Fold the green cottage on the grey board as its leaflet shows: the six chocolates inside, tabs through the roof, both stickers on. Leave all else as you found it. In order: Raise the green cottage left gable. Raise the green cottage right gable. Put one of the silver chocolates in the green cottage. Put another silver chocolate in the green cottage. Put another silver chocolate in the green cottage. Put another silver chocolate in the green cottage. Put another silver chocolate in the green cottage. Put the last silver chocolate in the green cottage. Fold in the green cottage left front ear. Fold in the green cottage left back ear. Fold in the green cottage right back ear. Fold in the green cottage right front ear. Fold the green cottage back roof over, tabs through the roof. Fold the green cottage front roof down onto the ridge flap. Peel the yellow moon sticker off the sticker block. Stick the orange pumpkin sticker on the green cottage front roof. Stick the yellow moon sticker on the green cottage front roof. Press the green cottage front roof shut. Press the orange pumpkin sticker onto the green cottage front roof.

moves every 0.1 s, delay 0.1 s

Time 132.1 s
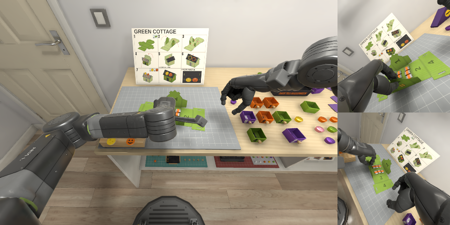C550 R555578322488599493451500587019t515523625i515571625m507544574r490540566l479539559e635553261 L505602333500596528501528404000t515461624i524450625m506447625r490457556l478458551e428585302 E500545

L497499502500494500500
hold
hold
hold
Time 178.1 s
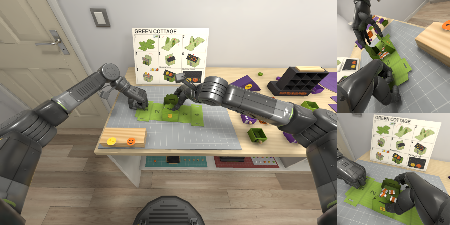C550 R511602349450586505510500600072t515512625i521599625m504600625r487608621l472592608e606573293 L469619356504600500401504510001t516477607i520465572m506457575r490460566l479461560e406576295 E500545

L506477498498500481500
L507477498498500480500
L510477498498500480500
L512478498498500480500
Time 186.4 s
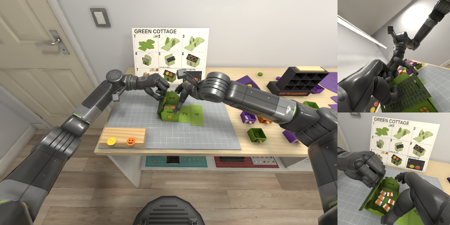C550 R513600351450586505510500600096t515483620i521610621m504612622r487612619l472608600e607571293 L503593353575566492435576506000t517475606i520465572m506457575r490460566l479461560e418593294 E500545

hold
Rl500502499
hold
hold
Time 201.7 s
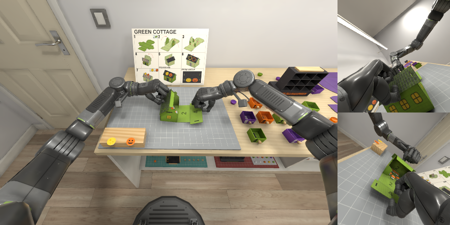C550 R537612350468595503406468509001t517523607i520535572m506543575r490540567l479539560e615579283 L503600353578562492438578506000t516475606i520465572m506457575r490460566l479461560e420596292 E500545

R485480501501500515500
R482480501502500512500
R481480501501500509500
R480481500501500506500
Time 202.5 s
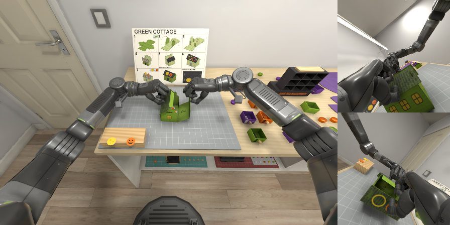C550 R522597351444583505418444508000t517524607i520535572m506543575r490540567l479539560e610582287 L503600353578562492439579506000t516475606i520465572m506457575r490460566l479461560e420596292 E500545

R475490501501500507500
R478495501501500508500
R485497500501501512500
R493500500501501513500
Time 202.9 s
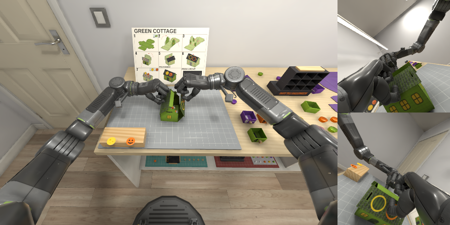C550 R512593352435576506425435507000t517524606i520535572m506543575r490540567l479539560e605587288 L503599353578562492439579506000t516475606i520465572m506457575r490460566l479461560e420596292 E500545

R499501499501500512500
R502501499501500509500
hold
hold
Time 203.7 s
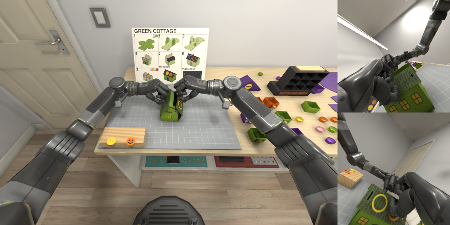C550 R511594352424564507436423506000t517524606i520535572m506543575r490540567l479539560e602594285 L503599353578562492439579506000t516475606i520465572m506457575r490460566l479461560e420596292 E500545

R501514499
R500512499e497505497
R497507499e497500501 L499499499
R494504499
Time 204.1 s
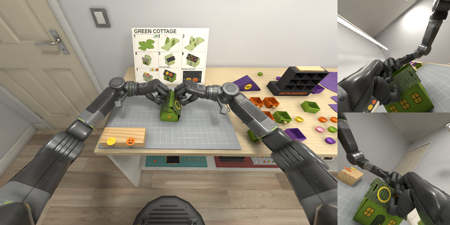C550 R511599352421561508439421506000t517524606i520535572m506543575r490540567l479539560e601597284 L503600353578562492439579506000t516475606i520465572m506457575r490460566l479461560e420597292 E500545

R493501499
R493499499500499500500 L499499499
R495497500
R495496500
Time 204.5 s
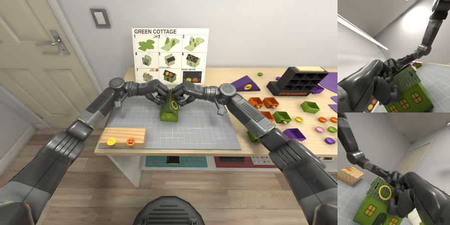C550 R509599353421561507439421506000t517524606i520535572m506543575r490540567l479539560e600597285 L503600353578562492439579506000t516475606i520465572m506457575r490460566l479461560e420597292 E500545

R495496499 L501499499
R494496499 L502499499
R493497499 L503500499
R493497499 L503500498
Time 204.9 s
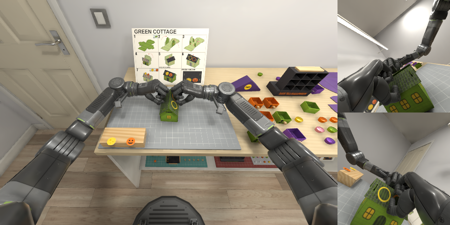C550 R507598353422562507439421506000t516524606i520535572m506543575r490540567l479539560e599597285 L503600353578562492439579506000t516475606i520465572m506457575r490460566l479461560e420596292 E500545

R494499499 L503500498
L503500498
R496500499 L503500499
R496500499 L504500499
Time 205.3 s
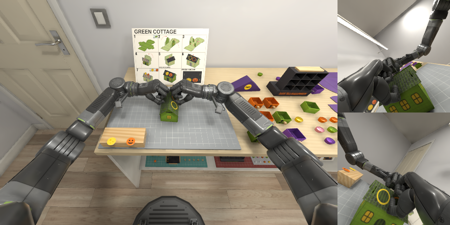C550 R507598353422562507439421506000t516524606i520535572m506543575r490540567l479539560e599597286 L503600353578562493438579506000t516475606i520465572m506457575r490460566l479461560e420597292 E500545

hold
L503500498
R498499499 L501499498
R500496499 L498496499
R504492498 L494493499
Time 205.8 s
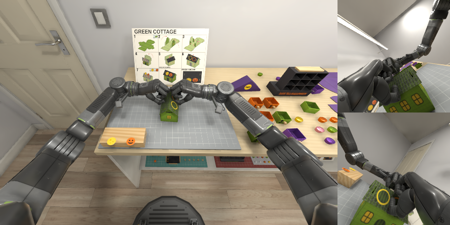C550 R507597353422562507439421506000t516524606i520535572m506543575r490540567l479539560e599597286 L503599353578562492439579506000t516475606i520465572m506457575r490460566l479461560e420596292 E500545

R508490498 L491490500
R507492498 L493492499
L498495499
hold
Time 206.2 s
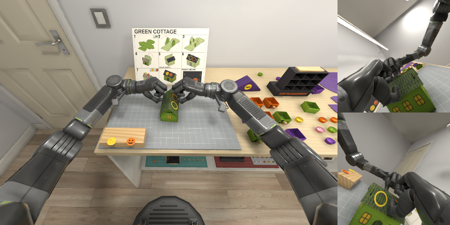C550 R509595352421561507439421506000t517524606i520535572m506543575r490540567l479539560e600596285 L501597353578562492439579506000t516475607i520465572m506457575r490460566l479461560e419596292 E500545

hold
hold
R507490498499503498500 L492490494500502504500t501494499i500484529
R514482496499506495500 L483482488501504508500t501500500i499471534e481483502
R522479495498510491500 L474480481502506513500t500506500i497464529e472477500
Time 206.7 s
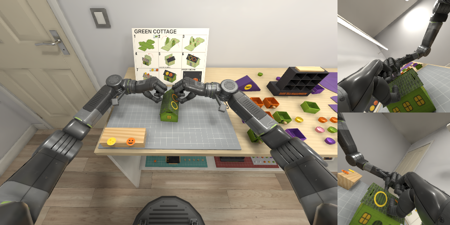C550 R512592352424564510437423509000t517524606i520535572m506543575r490540567l479539560e604593284 L498594351575566491435575508002t517472606i521454596m506457575r490460566l479461560e415592292 E500545

R526482494496513488500e537466490 L470486474503508516500i496477511e471476497
R529484495495514487500e537461487 L467491471503509518500i497486503e471477494
R529487494494514488500e533461486 L467495469504509518500
R530490494493514488500 L467499468504509518500
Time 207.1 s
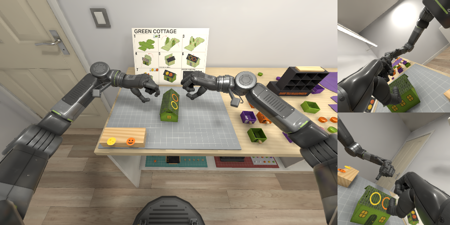C550 R522587351437575517429434524000t517524606i520535572m506543575r490540567l479539560e619579279 L486590342559580487422560518022t517480607i517428607m506457575r490460566l479461560e403583290 E500545

R530490495493514488500 L467500467505509517500
R531491495492514488500 L466502466505509517500
R531492495491514489500 L466503466506509517500
R531493495491513489500 L466506466506509517500
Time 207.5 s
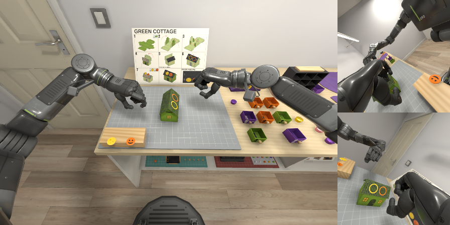C550 R535584349454587520426450545000t517524606i520535572m506543575r490540567l479539560e628566273 L472592328536593488413538532024t517480606i517426607m506457575r490460566l479461560e392577284 E500545

R531494496490513489500 L466508465507509517500
R531495495490514490500 L467511465507509517500e477486478
R532494496489514491500 L468514466507509516500
R532495495488513491500 L472519470506507513500
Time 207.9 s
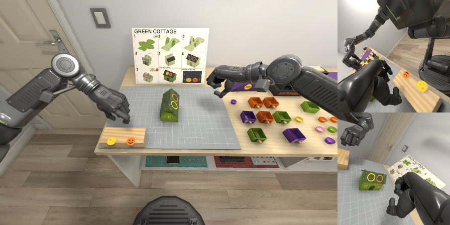C550 R549582347470594514431468565000t517524606i520535572m506543575r490540567l479539560e632559268 L457596315511599495412512545024t517480606i517426607m506457575r490460566l479461560e383572275 E500545

R532496496488513491500 L478521477504505509500
R532497496488513492500 L487514486502503505500
R532497497488513493500
R530497497489511494500e502490497 L500500499
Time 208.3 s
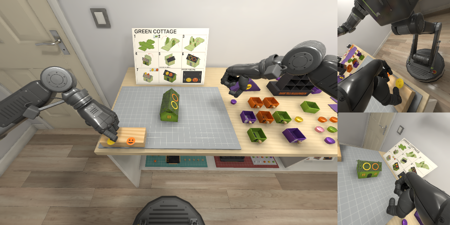C550 R563581346483598502442488581000t517524606i520535572m506543575r490540567l479539560e633555266 L449603307500600500414500551024t517480606i517426607m506457575r490460566l479461560e379571269 E500545

R526498497491509495500
R516498498495505497500
hold
R500499499500500500500
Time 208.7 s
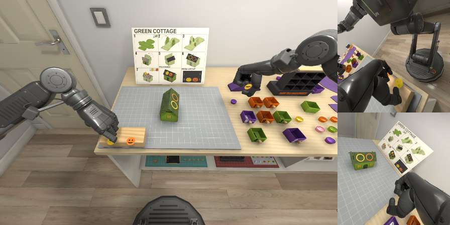C550 R572580344488599493451500587000t517524606i520535572m506543575r490540567l479539560e633552265 L449603307500600500414500551024t517480606i517426607m506457575r490460566l479461560e379571269 E500545

R499499499
hold
L500503500
L501509500
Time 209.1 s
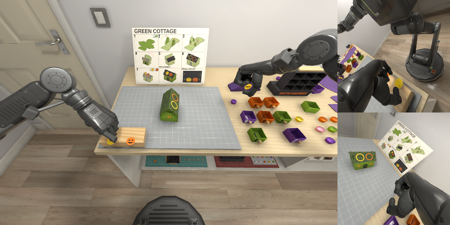C550 R572580344488599493451500587000t517524606i520535572m506543575r490540567l479539560e633552265 L449603307500600500414500551024t517480606i517426607m506457575r490460566l479461560e379571269 E500545

L501514500
L501515500
L500515500
L500514499
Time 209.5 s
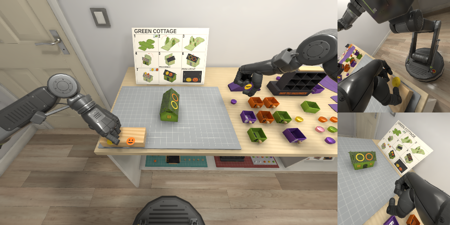C550 R571580344488599493451500587000t517524606i520535572m506543575r490540567l479539560e633553265 L449610308500600500414500551024t517480606i517426607m506457575r490460566l479461560e379574268 E500545

L500510499
hold
hold
hold
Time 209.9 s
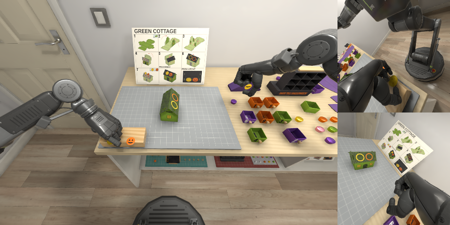C550 R571580344488599493451500587000t517524606i520535572m506543575r490540567l479539560e633552265 L449612308500600500414500551024t517480606i517426607m506457575r490460566l479461560e379575268 E500545

Lt500496500i500505500
hold
hold
Lt501497500i501505500
Li501505500
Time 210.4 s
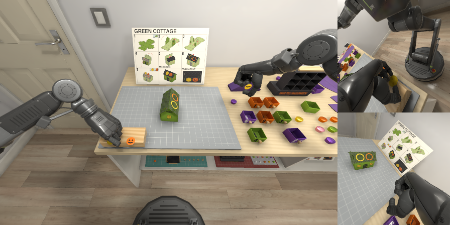C550 R571580344488599493451500587000t517524606i520535572m506543575r490540567l479539560e633553265 L449612308500600500414500551017t517476607i517431608m506457575r490460566l479461560e379575268 E500545

Lt500498500i500501500
Lt500497500i500499500
Lt500497500
Lt500499500i500501500
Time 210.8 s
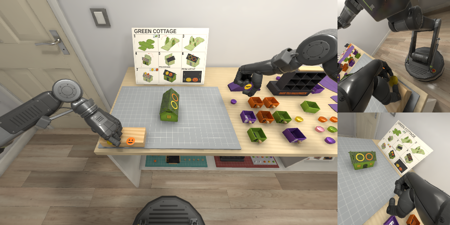C550 R571580344488599493451500587000t517524606i520535572m506543575r490540567l479539560e633553265 L449612308500600500414500551014t517473607i517431608m506457575r490460566l479461560e379574268 E500545

Lt500500499i500504499m500500499r500500499l500500499
L500500499t500499499i501506498m500500497r500500497l501500497
Lt500498499
Lt500497499m500500497r500500497
L499499500m500500497r500500497l501500497
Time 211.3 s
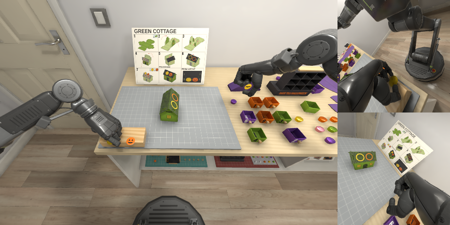C550 R571580344488599493451500587000t517524606i520535572m506543575r490540567l479539560e633553265 L449612308500600500414500551015t517474606i517432608m506457572r490460563l479461557e379575268 E500545

L499498500m500500497
L499497500m500500497r500500497
L499496499t500496499m500500497r500499497l500499498
L500495499
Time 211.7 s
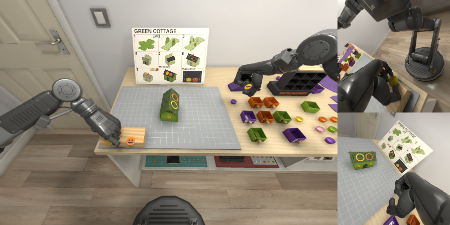C550 R571580344488599493451500587000t517524606i520535572m506543575r490540567l479539560e633553265 L449612308500600500414500551015t517474607i518432608m506457568r490460560l479461554e379574268 E500545

L500492499m500500497
L500488499m500499498r499499499l500499499
L500484499
L500481499
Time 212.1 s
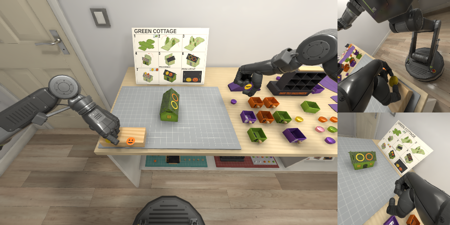C550 R571580344488599493451500587000t517524606i520535572m506543575r490540567l479539560e633553265 L449606308500600500414500551015t517474607i518432608m506456565r490459558l479459553e379573268 E500545

L500484499
L500492499
hold
hold
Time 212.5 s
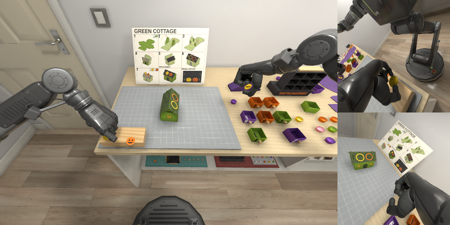C550 R571580344488599493451500587000t517524606i520535572m506543575r490540567l479539560e633553265 L449603308500600500414500551015t517474607i518432608m506456565r490459558l478459553e379572269 E500545

L505491501502497500500e500494502
L511483504505493500500
L519480507507488501500
L525482510509484502500
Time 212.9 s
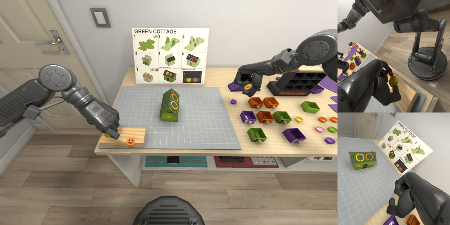C550 R571581344488599493451500587000t517524606i520535572m506543575r490540567l479539560e633553265 L453599310499600506410497543015t517474607i518432608m506456565r490459558l478459553e380570271 E500545

L528485511510483502500
L529487512510483502500
L530489512510483503500
L530489513509483504500
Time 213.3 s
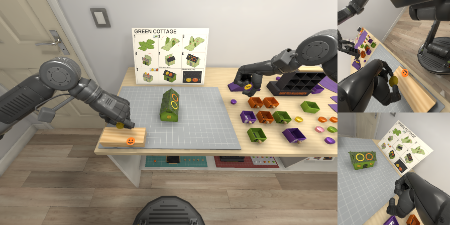C550 R571581344488599493451500587000t517524606i520535572m506543575r490540567l479539560e633553265 L467593316490598519402487516015t517474607i518432608m506456565r490459558l478459553e384569277 E500545

L531490514509483504500
L531491514509482504500
L530492513509482505500
L530493513508483505500
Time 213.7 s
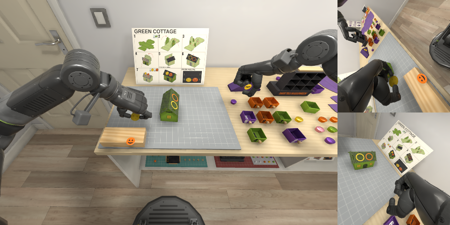C550 R571581344488599493451500587000t517524606i520535572m506543575r490540567l479539560e633553265 L477590322480594526402481492015t517474607i518432608m506456565r490459558l478459553e394566289 E500545

L531494514508483506500
L531495515508482506500
L531495515507482506500
L529496514507483507500
